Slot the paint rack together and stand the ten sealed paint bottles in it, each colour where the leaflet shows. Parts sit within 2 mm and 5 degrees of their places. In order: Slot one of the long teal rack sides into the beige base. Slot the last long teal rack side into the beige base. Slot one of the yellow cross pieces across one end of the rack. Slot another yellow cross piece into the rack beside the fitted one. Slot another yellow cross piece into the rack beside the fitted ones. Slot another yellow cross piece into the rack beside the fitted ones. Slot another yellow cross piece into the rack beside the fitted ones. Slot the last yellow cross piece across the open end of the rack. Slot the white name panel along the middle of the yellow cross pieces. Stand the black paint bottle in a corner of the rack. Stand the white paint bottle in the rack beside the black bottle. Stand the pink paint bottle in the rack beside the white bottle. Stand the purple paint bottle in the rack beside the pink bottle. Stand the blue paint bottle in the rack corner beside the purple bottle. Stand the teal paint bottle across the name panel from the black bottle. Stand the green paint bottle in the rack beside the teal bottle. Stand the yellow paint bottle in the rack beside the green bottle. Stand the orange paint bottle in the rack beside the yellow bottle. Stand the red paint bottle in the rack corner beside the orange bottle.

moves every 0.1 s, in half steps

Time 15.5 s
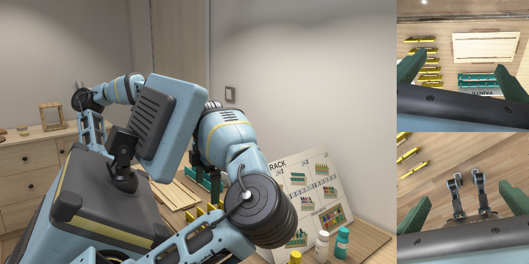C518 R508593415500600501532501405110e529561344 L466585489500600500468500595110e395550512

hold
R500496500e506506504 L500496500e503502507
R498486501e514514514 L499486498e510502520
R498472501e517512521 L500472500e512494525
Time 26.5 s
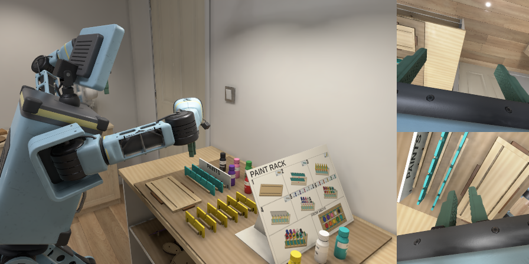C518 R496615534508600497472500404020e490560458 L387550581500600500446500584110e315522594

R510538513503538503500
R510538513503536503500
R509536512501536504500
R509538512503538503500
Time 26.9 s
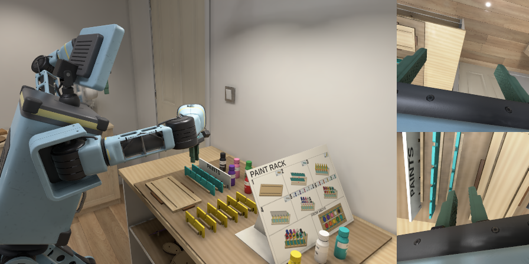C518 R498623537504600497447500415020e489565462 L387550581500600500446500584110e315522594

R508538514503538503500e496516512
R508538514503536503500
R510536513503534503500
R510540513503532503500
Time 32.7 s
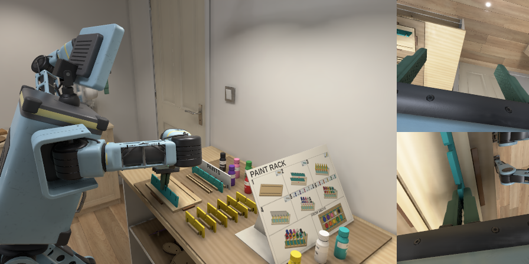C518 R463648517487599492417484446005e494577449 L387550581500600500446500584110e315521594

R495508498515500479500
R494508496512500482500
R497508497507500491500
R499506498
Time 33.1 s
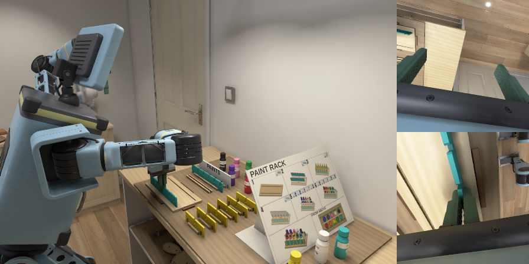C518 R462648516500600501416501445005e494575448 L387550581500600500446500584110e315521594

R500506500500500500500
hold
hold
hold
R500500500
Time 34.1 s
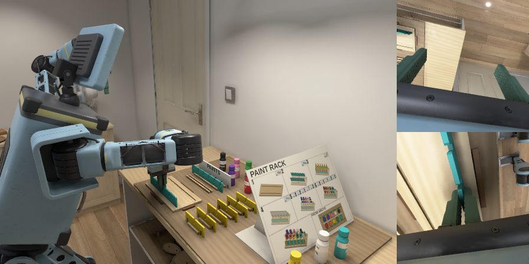C518 R462648516500600501416501445014e494575448 L387550581500600500446500584110e315521594

hold
hold
R500496500
R500484500
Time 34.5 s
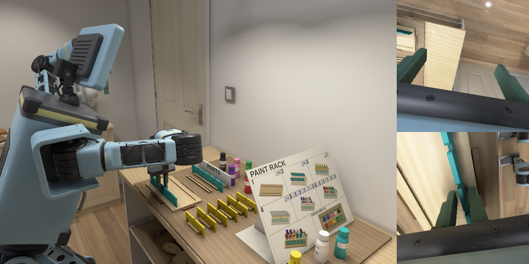C518 R462648516500600501416501445020e494574448 L387550581500600500446500584110e315521594

R500470500
R500456500
R505452502
R517460511
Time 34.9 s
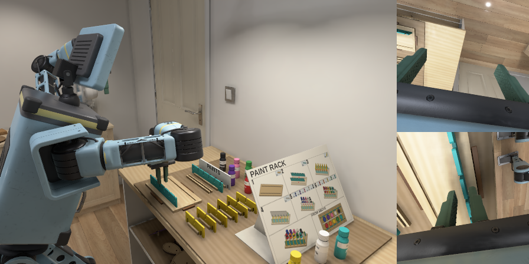C518 R463638517500600501416501445020e494570447 L387550581500600500446500584110e315521594

R534476521
R552488535
R567498545
R579504553
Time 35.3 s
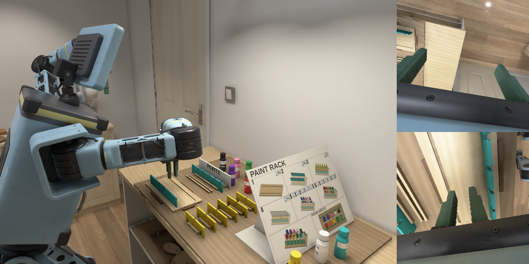C518 R473636523500600501416500445020e494570449 L387550581500600500446500584110e315521594

R585508557500500500500e490506540
R587512558
R590512559
R587512558
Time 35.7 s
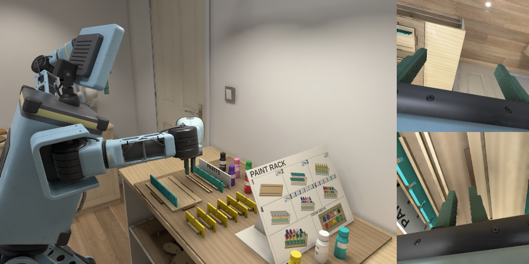C518 R494638537499600500416500445020e491572459 L387550581500600500446500584110e315522594

R585510557
R574510551
R561508541
R543506528499500498500
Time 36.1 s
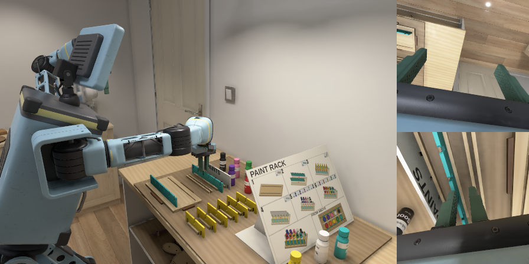C518 R509640547499600500416499445020e485576473 L387550581500600500446500584110e315521594

R526504518
hold
hold
hold
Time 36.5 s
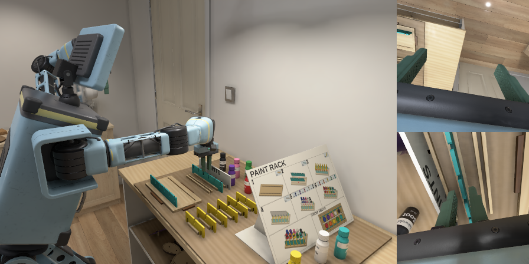C518 R511640548500600500416500445020e482578477 L387550581500600500446500584110e315522594

hold
R503512501
R503524501502498499500
R501534502
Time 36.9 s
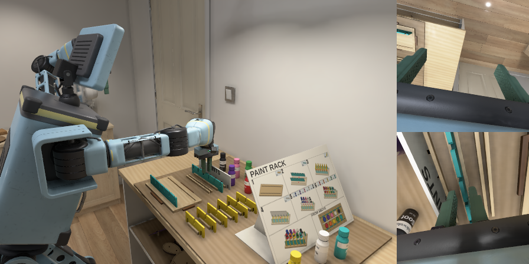C518 R512643548500600501417500445020e482579478 L387550581500600500446500584110e315522594

R500536500
R500530500
R500520500
R500508500499500498500
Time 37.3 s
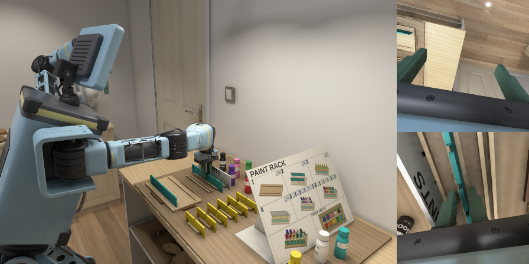C518 R512649548500600501417500444020e481582478 L387550581500600500446500584110e315522594

hold
hold
R500500500500500500480
hold
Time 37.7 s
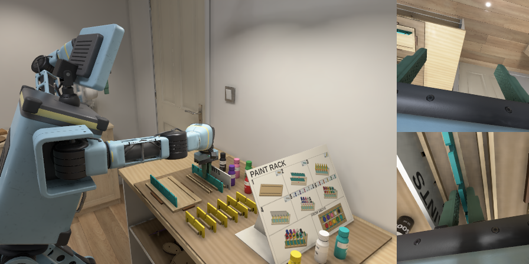C518 R512649548501600500417501444007e481582478 L387550581500600500446500584110e315522594

hold
hold
R501498502
R501486502
R500472500
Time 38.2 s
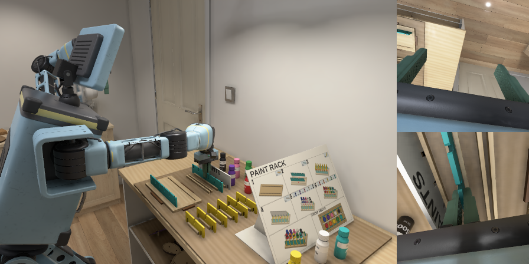C518 R512648549500600500417500445005e481582478 L387550581500600500446500584110e315522594

R500458500
R497452499
R486460491499500503500
R473472480498500505500
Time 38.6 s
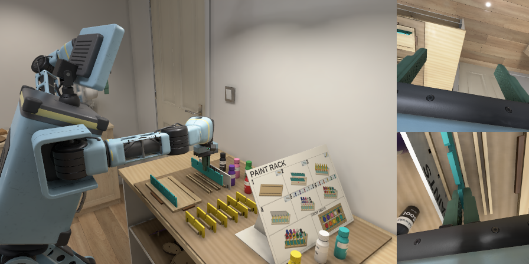C518 R510639548500600500417500444005e483577476 L387550581500600500446500584110e315522594

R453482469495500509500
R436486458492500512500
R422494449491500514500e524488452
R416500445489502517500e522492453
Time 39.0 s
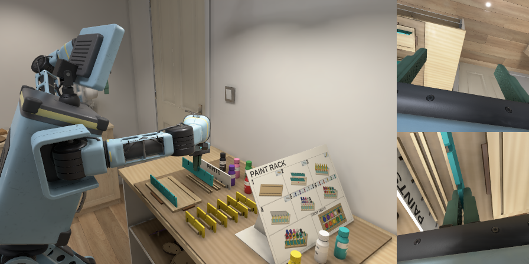C518 R498636540493600496417492444005e488574466 L387550581500600500446500584110e315521594

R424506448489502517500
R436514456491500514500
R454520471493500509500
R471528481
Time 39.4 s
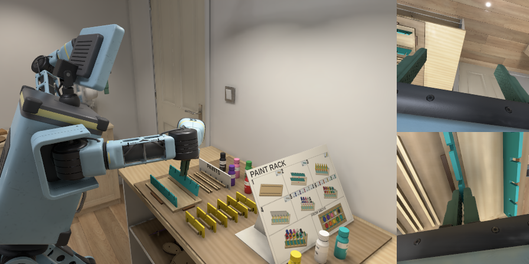C518 R484639530484598490418481446000e491575460 L387550581500600500446500584110e315522594

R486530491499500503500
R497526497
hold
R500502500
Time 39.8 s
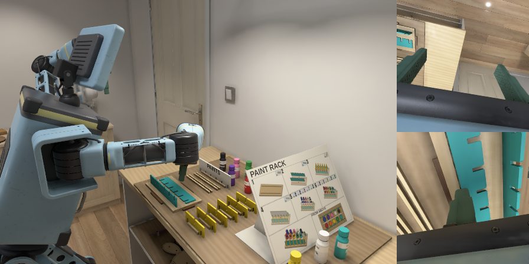C518 R482644529483598489418479446000e491578459 L387550581500600500446500584110e315522594

hold
hold
R502488495502498499524 L500500500500500500460
R506474487501496497500 L500500500500500500460
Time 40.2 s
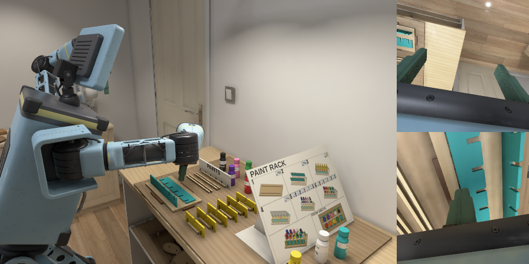C518 R482643529483598489419480445006e491577458 L387550581500600500446500584108e315522594

R510460481505490491500 L500500500500500500460
R512454480508484488500 L500500500500500500470
R514448480512478487500
R515444477515474483500
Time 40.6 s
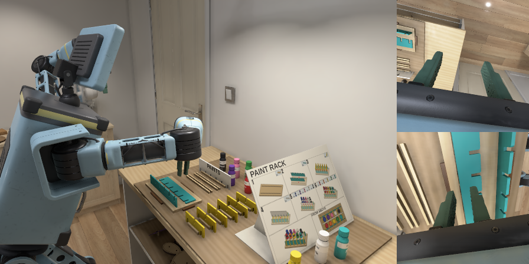C518 R485633525492599494424490436024e493571451 L387550581500600500446500584063e315522594

R515442477517472483500
R515442477518472485500
R515442477518472485500
R514440480520472486500
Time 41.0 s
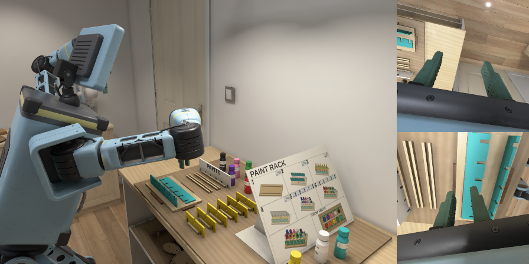C518 R488621520505600507439508421024e495564439 L387550581500600499446500584063e315522594

R514440480521472488500
R513440478521474488500e498480434
R513440478522474489500e494478436
R511440479522472489500e493488434
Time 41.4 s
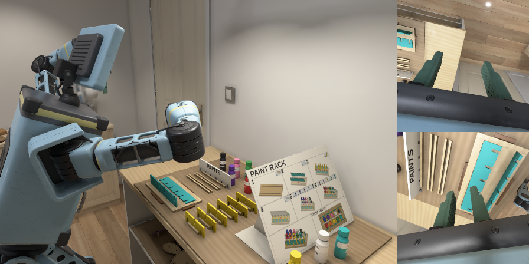C518 R490607515511596524458527413024e494560425 L387550581500600500446500584063e315521594

R509442479522472491500
R510442481521474494500
R510444481519478495500
R508450482516482496500
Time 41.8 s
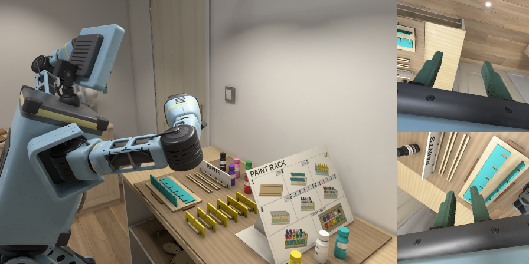C518 R492595510511590541477543413024e492560412 L387550581500600500446500584063e315522594

R507462484510488498500
R505470490504494500500 L500500500
R502484495
R502494499500500500500
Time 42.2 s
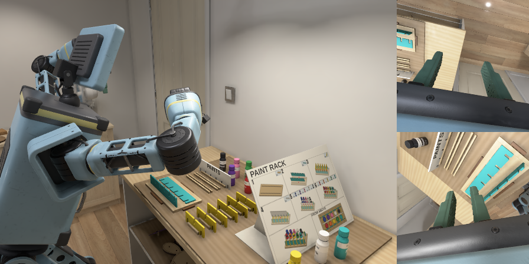C518 R493588508509588546482547414024e491560408 L387550581500600500446500584063e315522594

hold
R500502500
hold
L499500503
